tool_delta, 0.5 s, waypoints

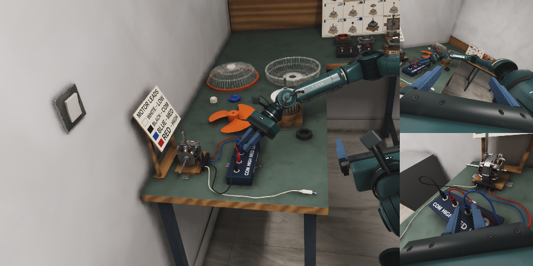R 33 719 1021, -76 51 -41, -48 0 88, 24. L 262 434 585, 15 8 98, 96 -23 -13, 110. Base. Camera 781, -9 53 84, 99 16 0

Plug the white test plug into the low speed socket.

R513480462496476516500 L500500500 B500500500
